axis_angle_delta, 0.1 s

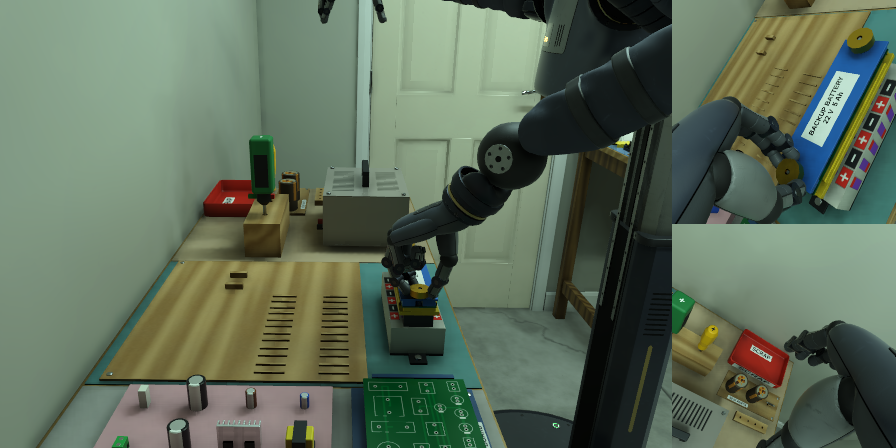R 484 -156 437, 0 0 -100, 100 0 0, 96, tips 15 -12 123, 21 106 124, 4 106 125, -13 107 122, -28 104 102. L 370 369 98, 0 0 -100, -86 50 0, 17, tips 17 -30 124, 24 -61 125, 6 -63 125, -10 -41 57, -21 -40 52. Base. Camera 443 1026 430, 6 -93 -35, -100 -6 1

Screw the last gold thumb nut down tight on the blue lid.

right position: 0.0 0.0 0.0
left position: 0.0 0.0 0.0; rotation: 0.00 0.00 -1.00 9.0; gripper: 0.2; thumb: 0.1 -2.3 -0.8; index: -0.2 1.2 -0.4; middle: 0.0 1.2 -0.4; ring: 0.0 0.0 0.0; little: 0.0 0.0 0.0
base: 0.0 0.0 0.0
